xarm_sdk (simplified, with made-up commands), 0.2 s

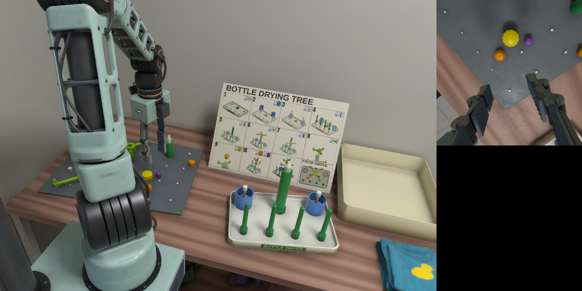R 406 101 165, 0 -2 -100, 96 -27 0, 52. Base. Camera -325 -262 747, 80 19 -57, 27 -96 5
arm.set_servo_cartesian([406.3, 101.0, 164.6, 179.9, 0.9, 74.6])
arm.set_gripper_position(318)
base.move(0.0, 0.0, 0.0)

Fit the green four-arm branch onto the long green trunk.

arm.set_servo_cartesian([403.2, 149.6, 148.6, 179.8, 0.4, 83.6])
base.move(-0.1, -0.2, 0.0)
